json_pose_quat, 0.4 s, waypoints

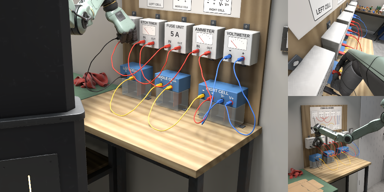R 700 -430 260, 50 -14 -86, -78 -50 -37, 0, tips 23 42 129, 24 68 131, 8 54 76, -14 52 68. Base. Camera -955 -41 592, 91 -26 -33, -27 -96 0
{"arm": {"position": [0.700, -0.430, 0.260], "rotation": [0.072, -0.827, 0.495, -0.258], "gripper": 0.000, "thumb": [0.023, 0.042, 0.129], "index": [0.024, 0.068, 0.131], "middle": [0.008, 0.054, 0.076], "ring": [-0.014, 0.052, 0.068]}, "base": [0.000, 0.000, 0.000]}

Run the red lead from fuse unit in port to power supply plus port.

{"arm": {"position": [0.707, -0.441, 0.260], "rotation": [0.069, -0.823, 0.498, -0.264], "thumb": [0.027, 0.070, 0.112], "index": [0.031, 0.042, 0.112]}}
